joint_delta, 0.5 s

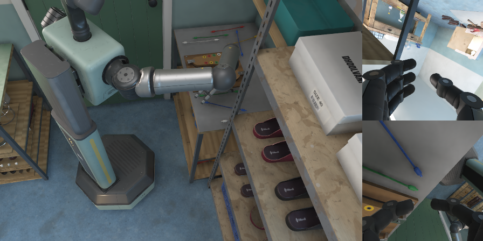R joints 105 51 -126 90 -66 28 -55, 506 -325 881, -19 25 -95, -98 -7 17, 23, tips 0 -22 129, 23 103 128, 0 19 130, -23 103 128. L joints 36 27 -138 67 -68 43 -126, -80 305 652, -99 -9 -6, 11 -95 -30, 22, tips 0 21 145, 23 -19 147, 0 -19 147, -23 -19 147. Torso joints 726. Base. Camera -338 -839 2089, 42 34 -84, 68 -73 4

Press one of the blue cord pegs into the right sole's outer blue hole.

R430476503442528525294499t500501500i500500500m500500500r500500500 L500500500499500500500500t500501500i500500500m500500500r500500500 B500500500
